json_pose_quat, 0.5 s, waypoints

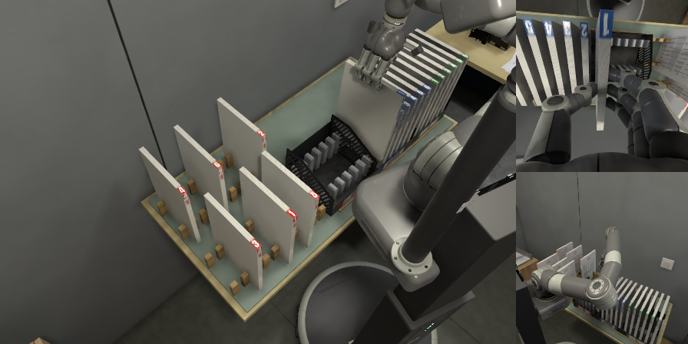R 447 -85 408, -3 8 -100, -30 95 9, 10, tips 0 -18 176, 30 16 178, 0 16 178, -30 16 178. Base. Camera -269 612 1261, 53 -23 -82, -42 -91 -2
{"arm": {"position": [0.447, -0.085, 0.408], "rotation": [0.008, 0.154, -0.987, -0.044], "gripper": 0.010, "thumb": [0.000, -0.018, 0.176], "index": [0.030, 0.016, 0.178], "middle": [0.000, 0.016, 0.178], "ring": [-0.030, 0.016, 0.178]}, "base": [0.000, 0.000, 0.000]}

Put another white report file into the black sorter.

{"arm": {"position": [0.448, -0.082, 0.368], "rotation": [0.001, 0.154, -0.987, -0.043], "gripper": 0.000, "thumb": [0.000, 0.004, 0.166], "index": [0.030, 0.004, 0.173], "middle": [0.000, 0.004, 0.173], "ring": [-0.030, 0.003, 0.173]}}
